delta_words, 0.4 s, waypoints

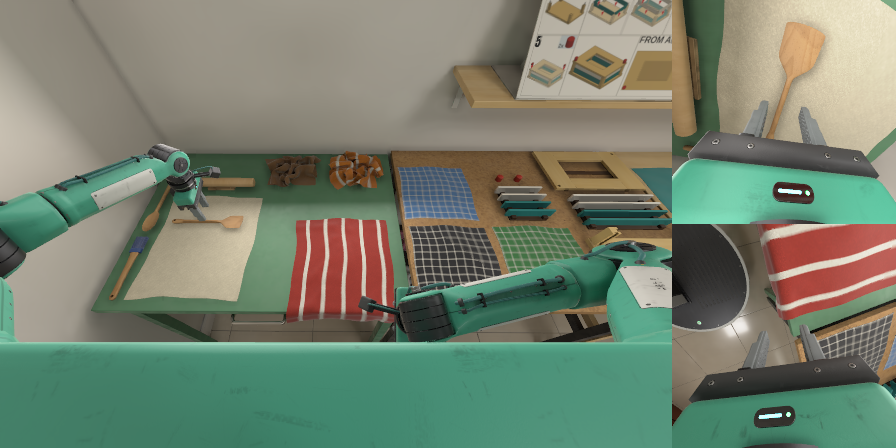R 148 631 170, 1 96 27, 8 -27 96, 46. L -429 659 509, 0 100 0, 12 0 -99, 46. Base. Head 0 55. Camera 1506, 0 82 57, 100 0 0

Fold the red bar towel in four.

R left 37 down 1 away 18 tipnear 4 cw 22 tipleft 5 L right 155 up 25 ccw 28 B500500500
